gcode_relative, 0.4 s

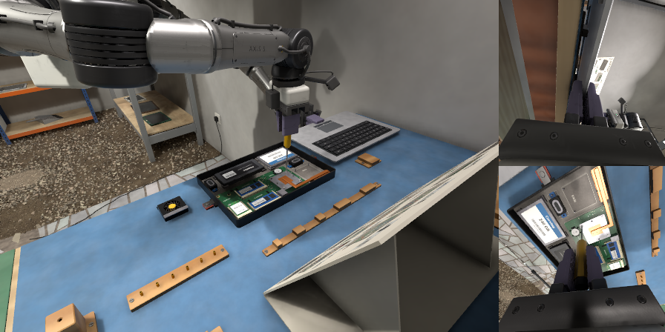R 578 -99 141, 0 0 -100, 57 -82 0, 16. L 639 231 12, 75 -66 0, 0 0 100, 5. Base. Camera 659 -672 406, -26 80 -54, 96 26 -7

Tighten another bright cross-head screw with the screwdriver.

T1 G91 G1 X0.2 Y-1.4 Z-0.1 A0.0 B0.1 C-51.3 S0.0
T2 G91 G1 X0.0 Y0.0 Z0.0 A0.0 B0.0 C0.0 S0.0
